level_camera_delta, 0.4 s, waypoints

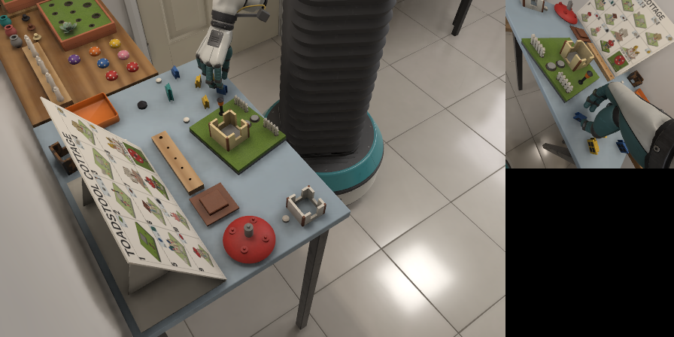R -101 835 921, 0 100 1, -41 0 -91, 22, tips 15 28 124, 24 66 125, 6 65 125, -10 40 66, -21 39 60. Base. Camera 1684, -2 80 60, 100 2 0

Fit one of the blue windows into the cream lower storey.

R499531501501497499501t500500500i500500500m500500500r500500499l500500499 B500500500
